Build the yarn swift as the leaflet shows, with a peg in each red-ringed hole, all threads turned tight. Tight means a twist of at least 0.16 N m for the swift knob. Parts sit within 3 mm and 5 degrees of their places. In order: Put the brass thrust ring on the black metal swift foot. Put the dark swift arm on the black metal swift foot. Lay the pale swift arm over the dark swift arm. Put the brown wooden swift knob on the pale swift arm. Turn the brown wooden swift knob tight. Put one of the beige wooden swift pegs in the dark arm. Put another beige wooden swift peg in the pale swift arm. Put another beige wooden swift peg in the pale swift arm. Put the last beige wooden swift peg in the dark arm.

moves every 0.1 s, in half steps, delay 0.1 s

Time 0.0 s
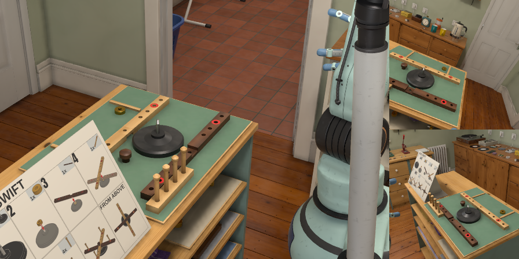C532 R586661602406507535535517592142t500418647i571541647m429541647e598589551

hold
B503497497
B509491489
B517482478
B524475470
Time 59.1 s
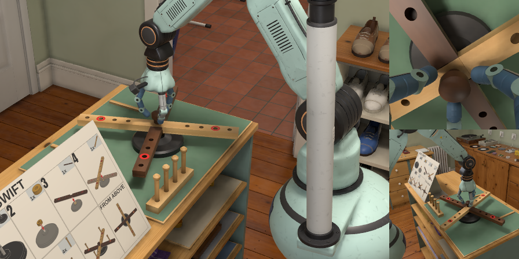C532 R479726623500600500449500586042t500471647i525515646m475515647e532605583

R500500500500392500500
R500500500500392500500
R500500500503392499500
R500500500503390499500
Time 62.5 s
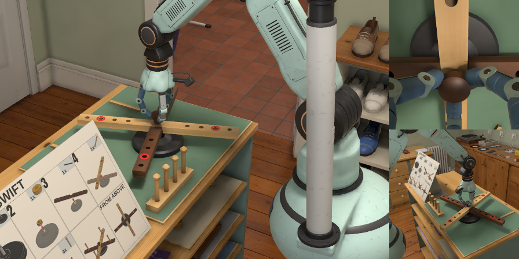C532 R479726623500600500429500430027t500479646i519511646m481511646e532605583

R500498500497610501500
R500498500498608499500
R500498500498608499500
R500498500499608502500
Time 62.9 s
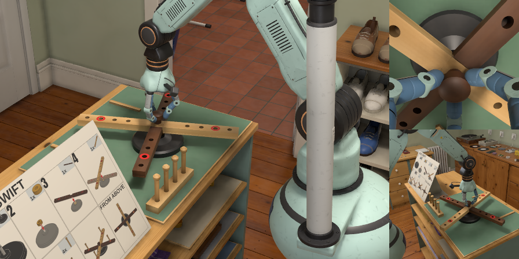C532 R479726623501600500401501516027t500479646i519511646m481511646e531605583

R500498500499608502500
R500498500499610502500
R500498500499610502500
R500498500499608502500
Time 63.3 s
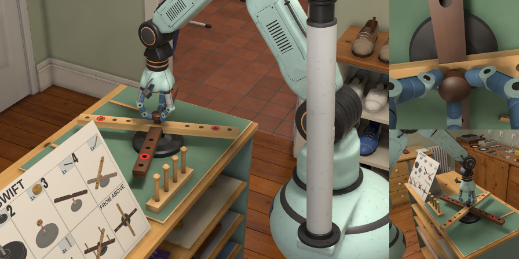C532 R479726623500600500437500578027t500479646i519510646m481511646e532605583

R500498500497610501500
R500498500497610501500i473486483
R500498500500610500500
R500498500500610500500
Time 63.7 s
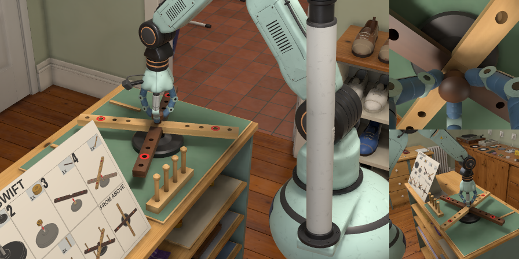C532 R479726623500600500513500599027t500479646i519511646m481511646e532605583

R500498500499608502500
R502498501497608501500
R502498501497610501500
R500498500500610500500
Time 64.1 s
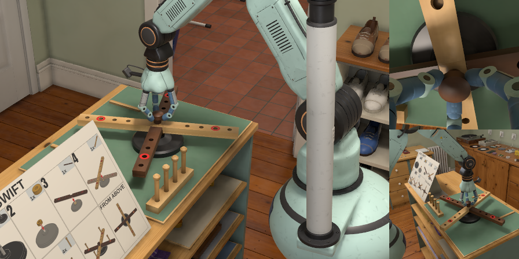C532 R479726623500600500582500557027t500479646i519511646m481511646e532605583

R500498500500610500500
R502500501498608499500
R502498501498586499500
R502498501500542500500
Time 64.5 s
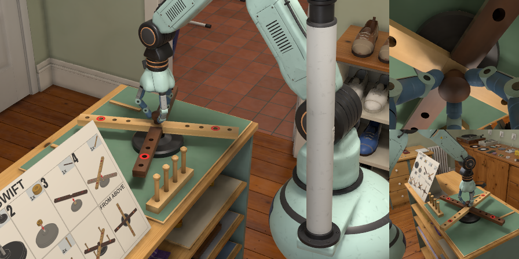C532 R479726623500600500598500478027t500479646i519511646m481511646e531605583

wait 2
Rt500517493i479490489m520487489
Rt500506498i492496497m507495497
Rt500499500i501500500m499501500
Rt500497500i503501500m498502500
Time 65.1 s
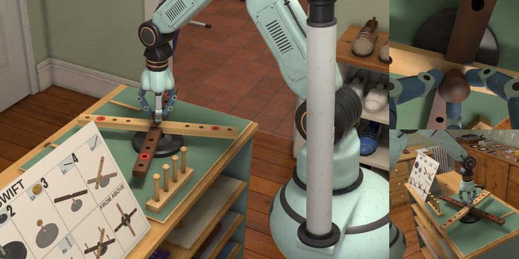C532 R479726623500600500592500461028t500478647i519511646m480511646e532605583

R500500500t500496500i504502500m497502500
Rt500494500i505504500m496503500
Ri504503501
Ri502502500
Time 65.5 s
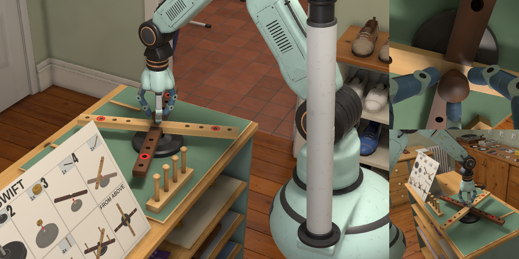C532 R479726623500600500592500461040t500472647i524514646m476514647e532605583

R501500498500492500500
R500500500500454500500
R500500500502414501500
R500500500502396501500
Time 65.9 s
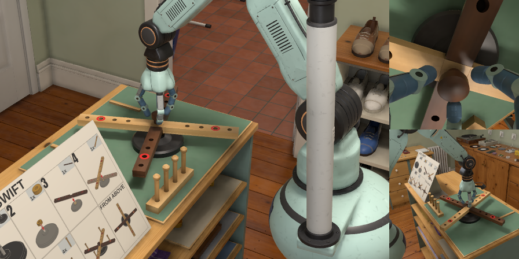C532 R479726623500600500599500484043t500470647i525515646m475515647e532605583

R500500500501392498500
R500500500501390498500
R500500500502390501500
R500500500502390501500
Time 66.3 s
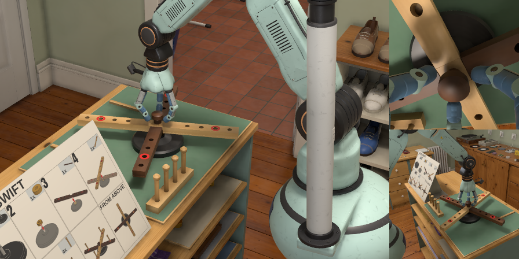C532 R479726623500600500585500553043t500470647i525515646m475515647e532605583

R500500500500392500500
R500500500501390498500
R500500500503390499500
R500500500502390501500
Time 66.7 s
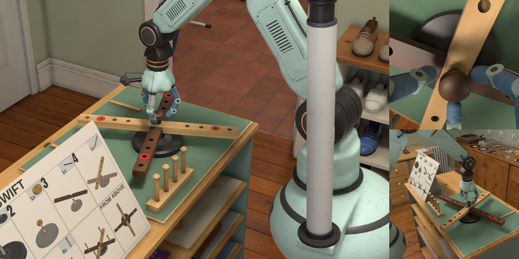C532 R479726623500600500519500598043t500470647i525515646m475515647e532605583

R500500500500390500500
R500500500501390498500
R500500500503392499500
R500500500502392501500
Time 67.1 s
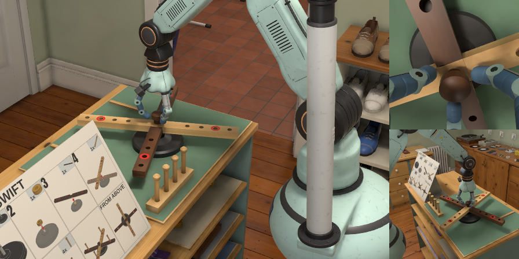C532 R479726623500600500440500580043t500470647i525515646m475515647e532605583

R500500500500390500500
R499500502501390498500
R499500502503392499500
R500500500502392501500
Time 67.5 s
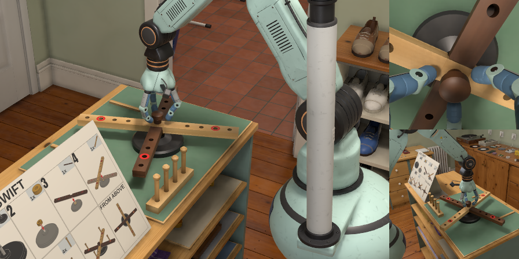C532 R479726623500600500400500500043t500470647i525515646m475515647e532605583

R501500498500390500500
R500500500503390499500
R500500500503390499500
R500500500503392499500
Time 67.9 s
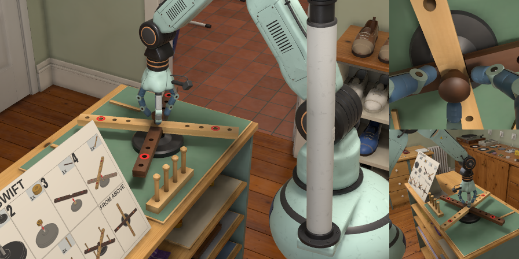C532 R479726623500600500426500433043t500470647i525515646m475515647e532605583

R500500500500390500500
R500500500500390500500
R500500500503392499500
R500500500503390499500
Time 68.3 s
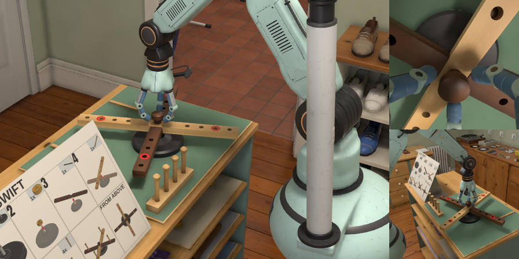C532 R479726623500600500509500400043t500470647i525515646m475515647e532605583

R500500500502398501500
R500500500500436500500
R500500500500478500500
hold
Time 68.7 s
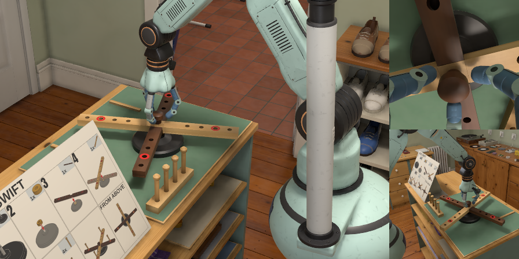C532 R479726623500600500563500423043t500470647i525515646m475515647e532605583

Rt500506500i496497500m505497500
Rt500505500i497498500m503498500
Rt500507498i492495498m509495497
Rt500505500i497498500m504498500
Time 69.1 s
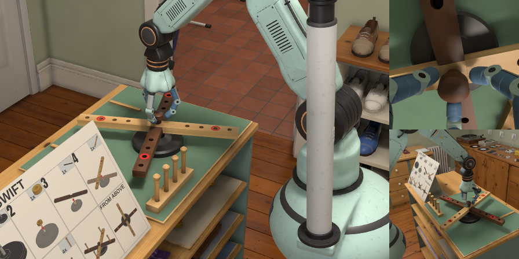C532 R479726623500600500564500423036t500474647i523513646m477513647e532605583

Rt500502501i497498501m501500501
Rt500505498i494496498m507496497
R500500500t500514493i483490491m518489490
Rt500518490i478487486m523486486
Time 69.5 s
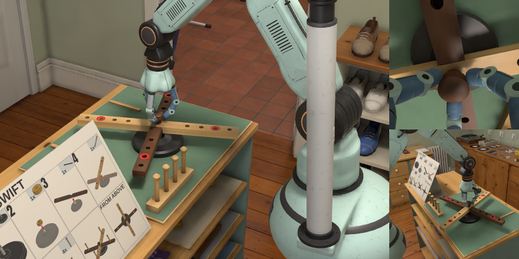C532 R479726623500600500563500423030t500477647i519511646m480512646e532605583

R500498500500508500500t500514493i483490490m518489490
R500498500500546500500
R500498500500586500500i483491491
R500498500499606502500
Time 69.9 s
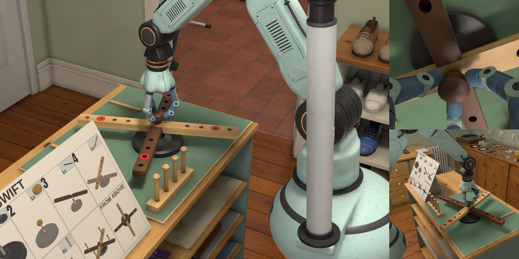C532 R479726623500600500544500410028t500478646i519510646m481511646e532605583

R500498500497610501500t500516493i480490489m520488489
R500498500498610499500t500518491i477488486m523487486
R500498500498610499500t500520490i475487484m525485484
R500498500499608502500
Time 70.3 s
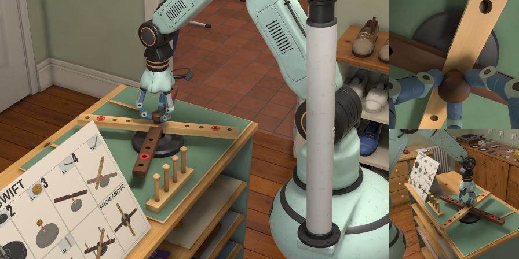C532 R479726623500600500463500407028t500478646i519511645m481511646e532605583

R500498500499608502500
R500498500497610501500
R500498500498610499500
R500498500498610499500
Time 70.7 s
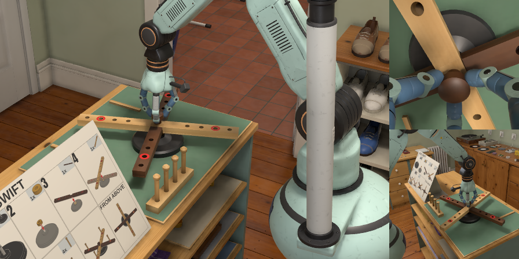C532 R479726623500600500407500464027t500479645i519511645m481511646e532605583

R500498500499608502500
R500498500499608502500
R500498500497608501500
R502498501497610501500
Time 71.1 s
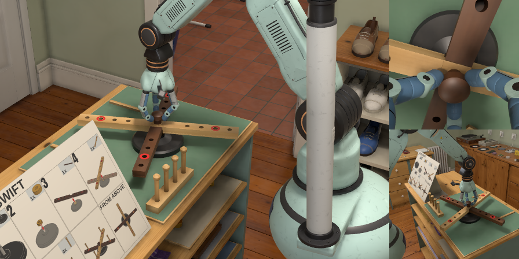C532 R479726623500600500415500553027t500479645i519511645m481511646e531605583

R502498501497610501500
R500498500499610502500
R500498500500610500500
R502498501498610499500
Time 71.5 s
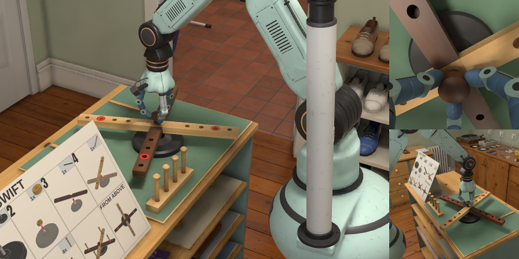C532 R479726623500600500472500596027t500479645i519511645m481511645e531605583

R502498501497610501500
R502498501499610502500
R502498501499608502500
R501498498500608500500
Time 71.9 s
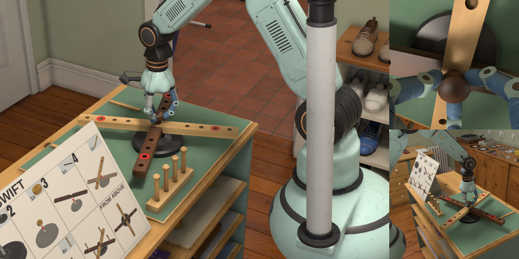C532 R479726623500600500551500586027t500478646i519511645m481511645e531606583

R500498500498610499500
R500498500497610501500
R503498499499610502500
R501498498500610500500
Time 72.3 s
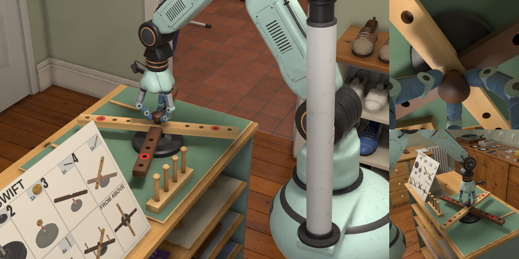C532 R479726623500600500598500520027t500478646i519511645m481511645e531606584

R500498500500602500500
R500498500500564500500
R500498500500522500500
Rt500514494i480492490m518489490
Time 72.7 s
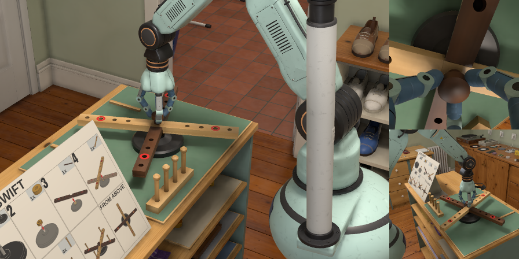C532 R479726623500600500592500462027t500478646i519511645m481511645e531605583

Rt500512495i481492491m517489491
hold
Rt500513494i482492490
R501498498
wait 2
Rt500507497i490496496m509495496
Rt500501500i500500501m501500500
Rt500498500i502501500m498501500
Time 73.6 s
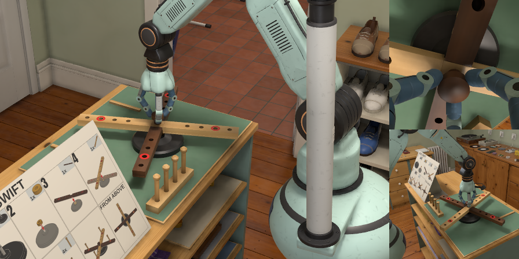C532 R479726623500600500592500462030t500477646i520511646m480511646e532605583

Rt500496500i503502500m497502500
Ri503502499m497502499
Rm498501500
Rt500498500i502501500m498501500
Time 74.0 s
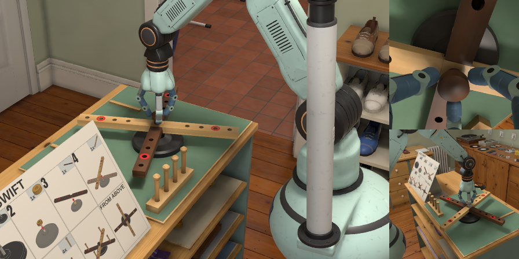C532 R479726623500600500592500462037t500473646i523513646m477513645e532605583

Rt500498500i502501501m498501501
R500500500500476500500i502501501
R500500500500432500500m498501501
R500500500500402500500t500499500
R500500500502392501500
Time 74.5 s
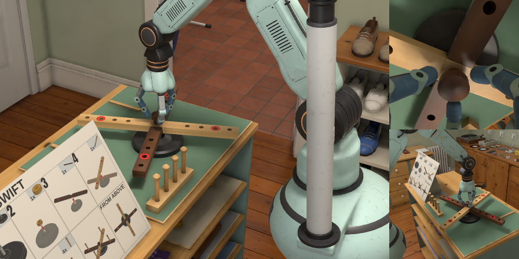C532 R479726623500600500600500494041t500471646i525514646m475514646e532605583

R500500500502392501500
R500498500503390499500
R500500500503390499500
R500500500500390500500
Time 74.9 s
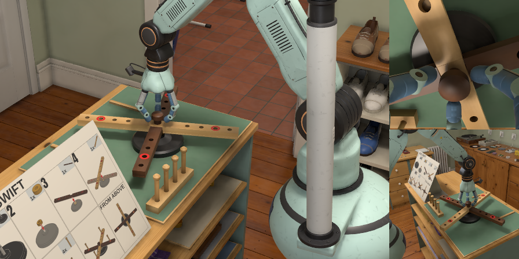C532 R479726623500600500579500561042t500471646i525514646m475514647e532605583

R500500500500390500500
R499500502503392499500
R500500500503392499500
R500500500500390500500
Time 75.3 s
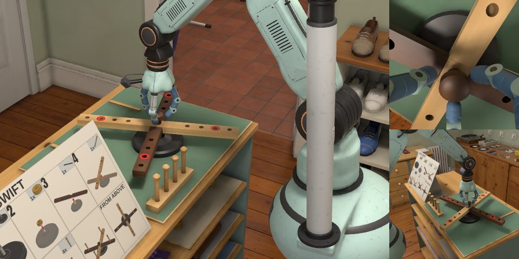C532 R479726623500600501498499600042t500471646i525514646m475514647e532605583

R500500500500390500500
R500500500503392499500
R500500500503392499500
R500500500500390500500
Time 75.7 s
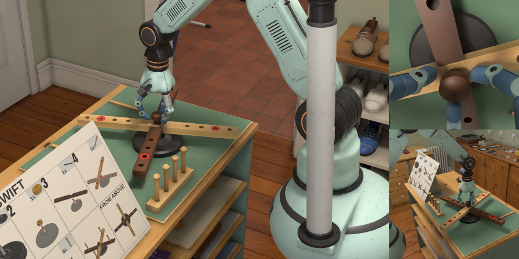C532 R479726623500600500425500566042t500471646i525514646m475514647e532605583

R500500500500416500500
R500500500500460500500
hold
hold
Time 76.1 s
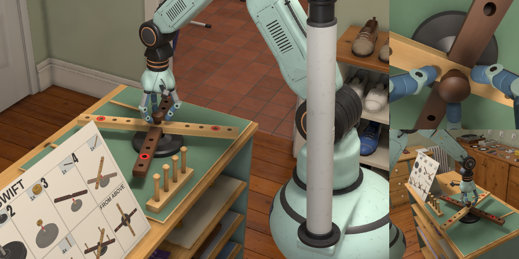C532 R479726623500600500403500523042t500471646i525514646m475514647e532605583

Rt500511500i491495500m510495500
hold
Rt500502500i496498499m504498499
Rt500507496i489494494m512493493
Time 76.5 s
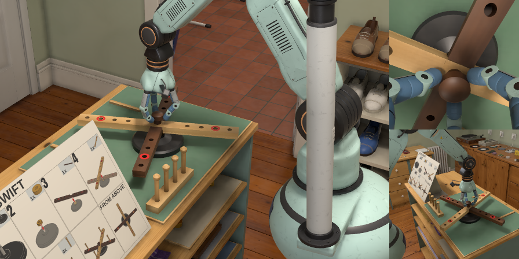C532 R479726623500600500403500523030t500478647i520512647m479512648e532605583

Rt500515492i479488488m522487487
Rt500520489i474485483m527484482
R500498500500522500500t500513494i481489490m520488489
R500498500500562500500i482490491m519489490
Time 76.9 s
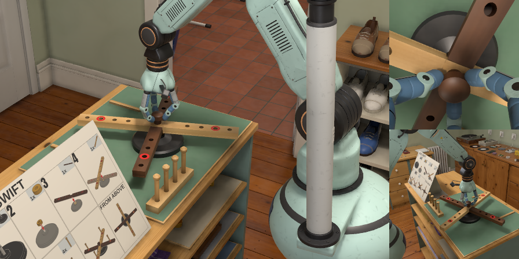C532 R479726623500600500403500525027t500479645i519510646m481511646e531605583

R500498500500590500500
R500498500500598500500t500514494i480490489m520488489
R500498500500598500500t500516493i478489487m522486487
R500498500497598501500t500518491i475487485m524485485
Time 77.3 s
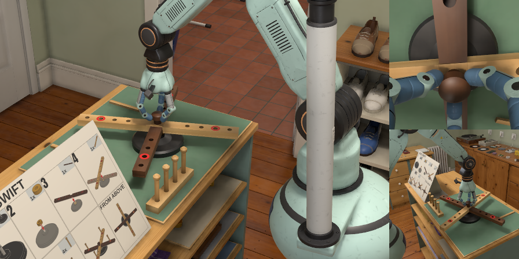C532 R479726623500600500432500573028t500478645i519510646m481512646e531605583

R500498500497598501500t500519491i474487484m526484484
R500498500500600500500t500519490
R501498498500598500500m525484484
R501498498499598502500
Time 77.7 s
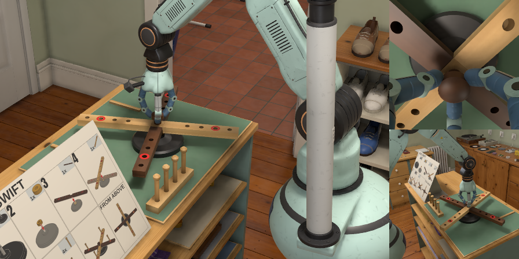C532 R479726623500600500509500600027t500479645i519510646m481511646e531605583

R502498501497598501500
R502498501497598501500t500516492i476489486m522485486
R500498500500576500500t500513494i478493490m517486490
R500498500500536500500t500516493i474493487m518484488
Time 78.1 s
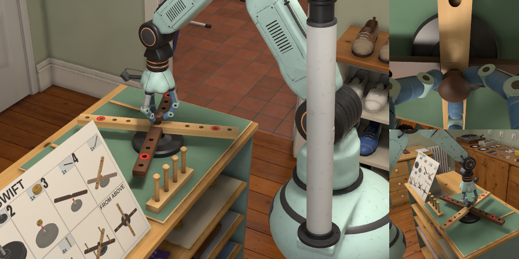C532 R479726623500600500568500574027t500478645i521507646m483513646e531605583

Rt500518491i471494485m519481486
R500498500500502500500t500519490i469493483m520479484
Ri469494483
Rm519478484
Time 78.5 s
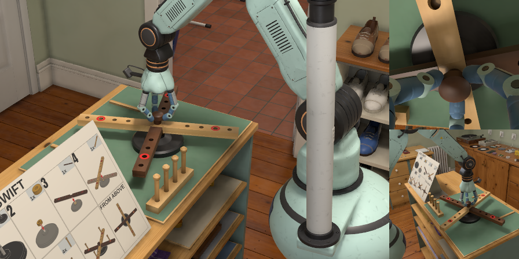C532 R479726623500600500578500563027t500479645i521507646m484514645e531605583

Rt500510496i484495493m511490494
Rt500500501i500499500m501500500
Rt500498500i502501500m498501500
Rt500496500i503502500m497502500
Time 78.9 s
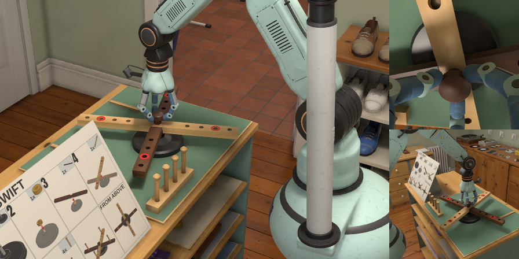C532 R479726623500600500578500562031t500477646i523507646m482515646e532605583

Rt500495500i504505500m494502500
Rt500494500i503506500m493501500
Rt500497500i501505500m495499500
Ri500503500m497499500
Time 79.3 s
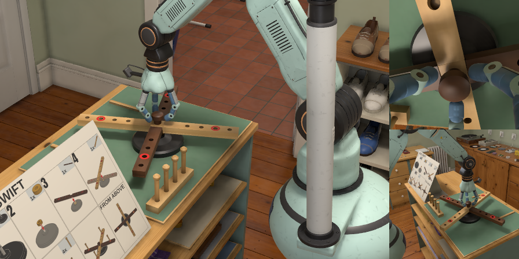C532 R479726623500600500578500562043t500471646i526513646m476516646e532605583

R500488500t500500501
R500466500i500501501
R510458480501484503500t500504500i496499500m503497500
R526464448504456506500t500505500
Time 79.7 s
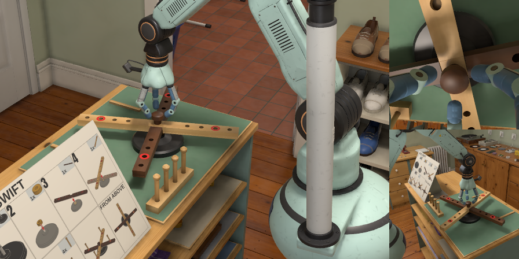C532 R480720621499600500575500566042t500472647i526514647m475515646e535602580

R539474423505436507500t500505500i495498500
R545484411508426506500t500501500i499500500m500500501
R545492408510422507500t500505498i493496498m506497498
R545496406510420507500t500501500i498499500m502499500
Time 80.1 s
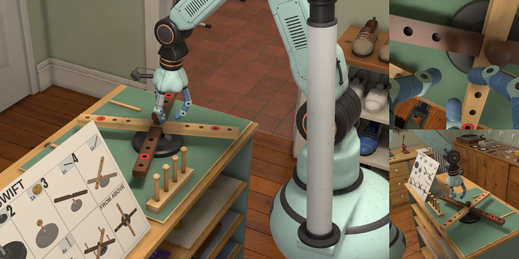C532 R487716606493600504538499592034t500476646i522513646m477513647e544595572

R546498409511424505500t500504499i495497498m505497498
R545500413510428503500t500498501i501501501m498501501
R535502428507440499500i502501501m499501501
R524502449504458497500t500498501
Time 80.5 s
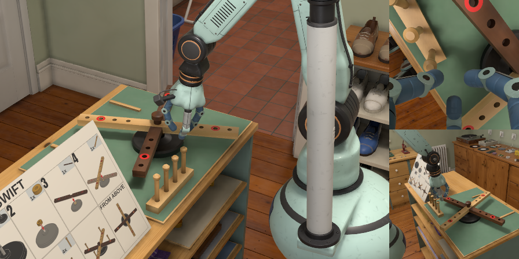C532 R498716585487599506478491597030t500477646i519511646m480512646e560588560

R515502471501476498500
R505502489501490498500
hold
R497500501
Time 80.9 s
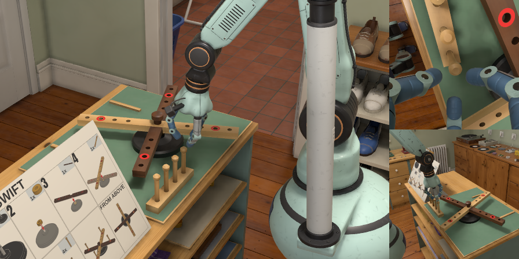C532 R500716581487599506467491594031t500477647i520512647m479512646e561588559

hold
R497510501
R494526504
R491540504
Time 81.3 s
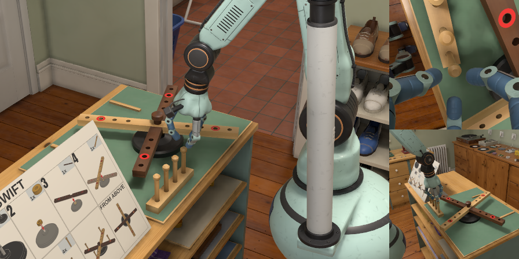C532 R499718581487599505467491594031t500477647i520512647m479512646e560588559

R494546504
R499542502
R500534500
R501522498
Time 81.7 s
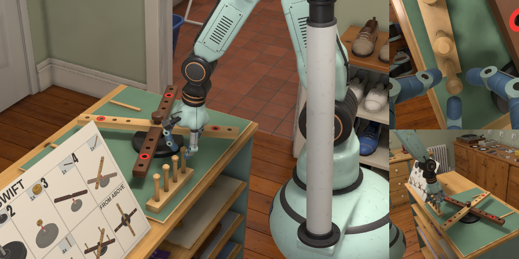C532 R498728582488599505467491594031t500477647i520512647m479512646e549591563

hold
R500502500
hold
Rt500505500i496498500m504497500
hold
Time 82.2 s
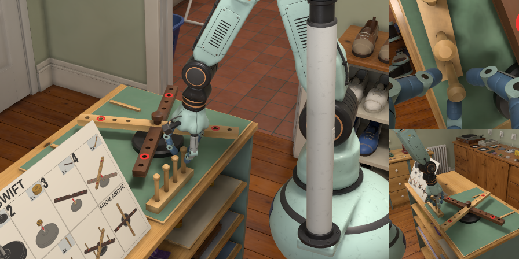C532 R498729582487599505467491594031t500477647i520512647m479512646e548592564

Rt500505500i496497500m504497500
Rt500505500i496497500m504498500
Rt500505500i496497500m504498500
Rt500505500i495498500m505498500
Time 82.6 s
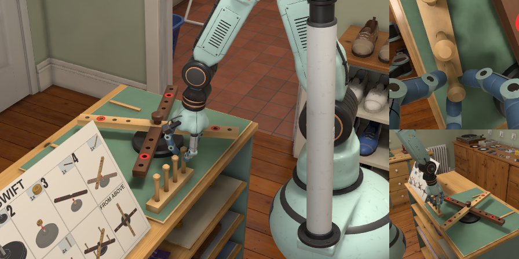C532 R498729582487599505467491594020t500483647i516509647m484509647e548592564

Rt500505500i495498500m505498500
Rt500505500i495498500m505497500
Rt500505500i495497500m502498500
Rt500504498i494496497m505496497
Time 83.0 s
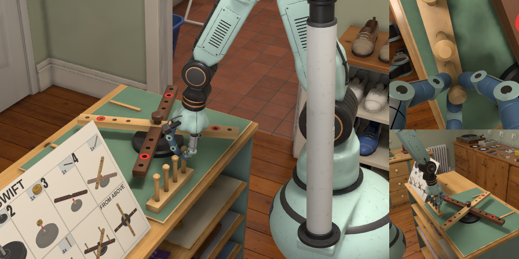C532 R498729582487599505467491594009t500489647i511507648m489507648e548592564

Rt500508495i489493493m511493493
Rt500512492i484491488m516491489
Ri485492490
Rt500511494i486492491m515492491
